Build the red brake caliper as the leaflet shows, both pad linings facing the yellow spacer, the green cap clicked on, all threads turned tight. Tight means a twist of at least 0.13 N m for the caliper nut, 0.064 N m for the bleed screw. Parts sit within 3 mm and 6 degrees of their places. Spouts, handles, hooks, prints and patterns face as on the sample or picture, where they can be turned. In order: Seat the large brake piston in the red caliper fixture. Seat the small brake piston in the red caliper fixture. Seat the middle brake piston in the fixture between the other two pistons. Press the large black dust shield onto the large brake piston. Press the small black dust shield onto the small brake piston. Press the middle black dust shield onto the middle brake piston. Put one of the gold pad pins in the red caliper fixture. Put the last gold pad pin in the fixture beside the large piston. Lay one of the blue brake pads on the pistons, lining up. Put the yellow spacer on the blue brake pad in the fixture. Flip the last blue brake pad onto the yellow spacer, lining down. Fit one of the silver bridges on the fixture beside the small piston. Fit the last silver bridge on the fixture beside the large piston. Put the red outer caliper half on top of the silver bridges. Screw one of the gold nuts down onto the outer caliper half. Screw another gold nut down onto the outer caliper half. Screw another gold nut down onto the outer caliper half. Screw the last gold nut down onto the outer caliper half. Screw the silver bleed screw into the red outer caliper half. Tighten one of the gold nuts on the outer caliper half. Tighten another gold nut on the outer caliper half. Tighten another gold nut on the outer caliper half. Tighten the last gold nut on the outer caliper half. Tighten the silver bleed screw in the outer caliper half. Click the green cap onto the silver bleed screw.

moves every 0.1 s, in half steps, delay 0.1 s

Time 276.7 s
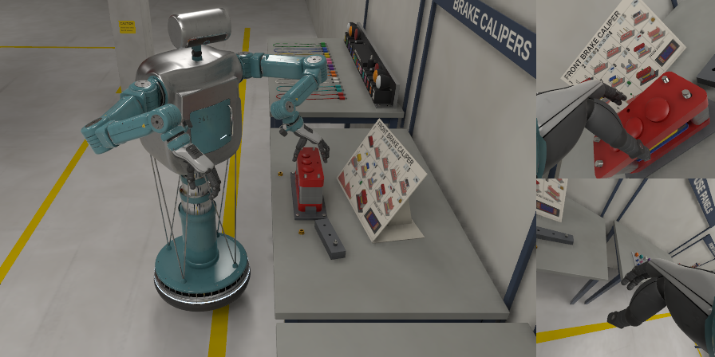C532 R458684542500600500582500443059t515510625i524584625m506584625e379664585 L544722653501600501400501500096t515510623i524396625m506396625e550658716

L497456500500510500500t500485501i500511500m500511500
L486450502500522500500t500485501i500511500m500512500
L472460505502538501500t500488500i500510499m500512500
L458476507502554501500t500487500i500510500m500512500e507478532
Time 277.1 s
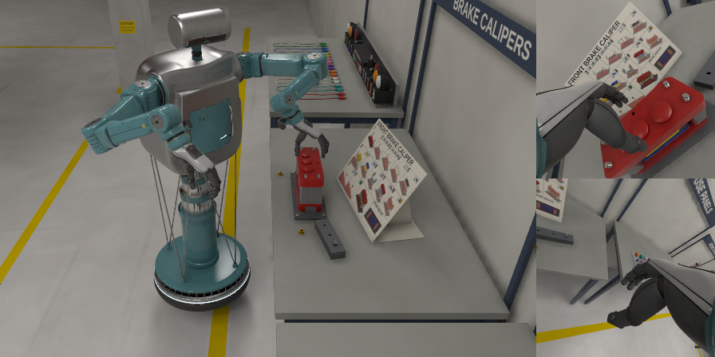C532 R458684542500600500582500443059t515510625i524584625m506584625e379664585 L542714653501600501401501511074t516496625i524407625m506406625e551653720

L445488508499566502500t500486500i500512500m500512500e508484537
L439496513499572502500t500487500i500513500m500512500
L441500517500574503500i500512500m500512500
L447506526500574503500t500498500i500505500m500505500
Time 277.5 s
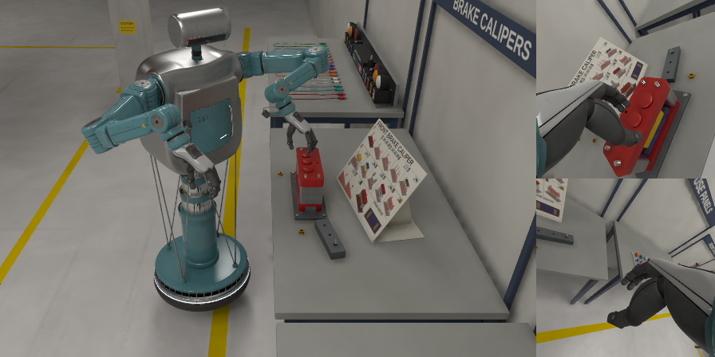C532 R458684542500600500582500443059t515510625i524584625m506584625e379664585 L530711655501600501417500556045t515481625i524421625m506421625e553652729

L456512535499574502500t500498500i500505500m500505500e513510575
L467520543499574502500t500499500i500501500m500501500e509512587
L477530545500574500500t500494499i500504500m500504499
L486538547502572501500t500499500i500501500m500501500
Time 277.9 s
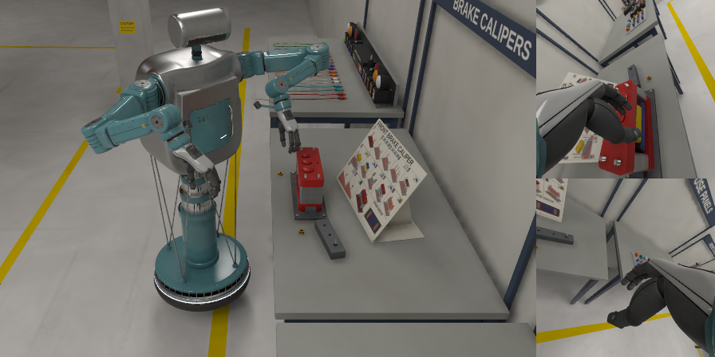C532 R458684542500600500582500443059t515510625i524584625m506584625e379664585 L522714663501600501458500591037t515479625i524427625m506427625e555655746

L491540547500574503500t500494499i500504499m500504499
L494540547500574503500t500502500i500501500m500501500
L496542547500574500500
L497542545500574500500
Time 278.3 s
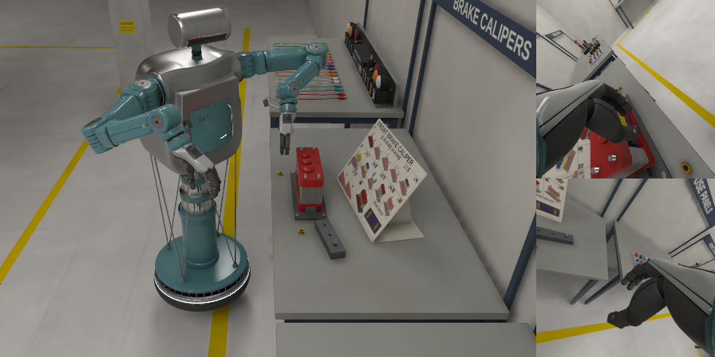C532 R458684542500600500582500443059t515510625i524584625m506584625e379664585 L520723673500600501510499600031t515475624i524430625m506429625e553660762

L497542545499574502500i500499500
L496542544499576502500
L496542544500576500500
L496548547500570500500e502516497
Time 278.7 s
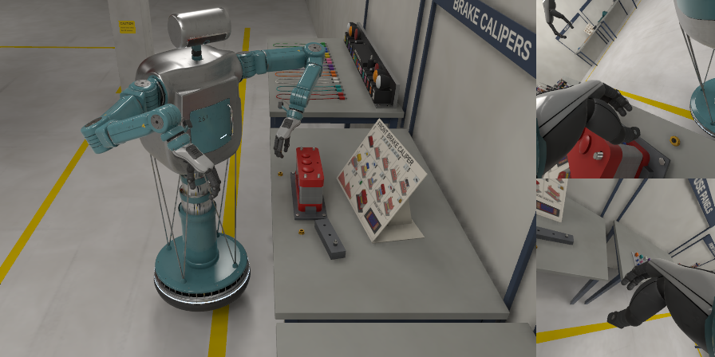C532 R458684542500600500582500443059t515510625i524584625m506584625e379664585 L519731681500600500553500585034t515478624i524429625m506429625e552662766

L496554547500560500500e502518497
L495554538500538500500e501520496
L497548525498518499500e500518497
L499530512
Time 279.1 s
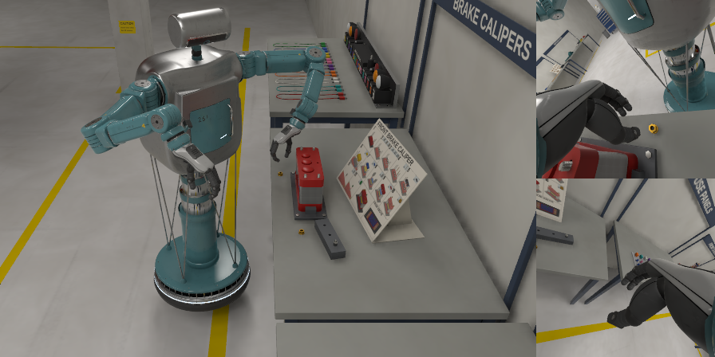C532 R458684542500600500582500443059t515510625i524584625m506584625e379664585 L518743690499600500583500555034t515478624i524429625m506429625e552667765

hold
hold
hold
L500518500
